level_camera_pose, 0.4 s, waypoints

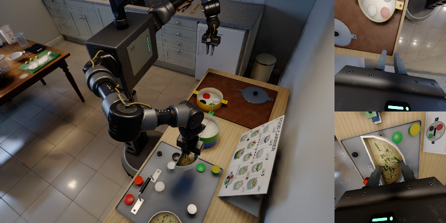R 48 813 445, 0 100 0, 88 0 -48, 52. L 234 721 1149, 0 100 1, -83 0 55, 22. Base. Camera 1013, -5 75 66, 100 7 0
R512703361500600500588500452052 L559680537500600501417500555022 B500500500

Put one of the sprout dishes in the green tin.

R524688379500600500587500451054
